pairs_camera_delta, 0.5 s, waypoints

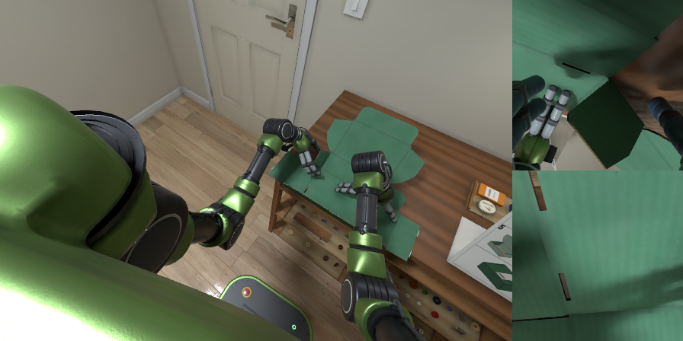R 388 124 818, 5 47 88, -79 -51 32, 126, tips 0 -103 126, 12 103 128, -12 102 129. L 233 -32 866, 63 66 41, 33 -70 63, 97, tips 0 58 146, 12 -56 147, -12 -56 147. Base. Head 33 57. Camera 1550, 0 -54 -84

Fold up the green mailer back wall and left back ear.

R: position x=+0 y=+15 z=+15 rotation rx=-0.5 ry=-0.1 rz=-0.5 thumb thumb_x=+0 thumb_y=+11 thumb_z=+7 index index_x=+0 index_y=-20 index_z=+12 middle middle_x=+0 middle_y=+0 middle_z=+0 | L: position x=+30 y=+27 z=-10 rotation rx=+7.8 ry=+3.4 rz=-2.6 grip=-9 thumb thumb_x=+0 thumb_y=-5 thumb_z=+0 index index_x=+0 index_y=+5 index_z=-1 middle middle_x=+0 middle_y=+2 middle_z=-1 | base forward=+0 left=+0 turn_left=+0.0
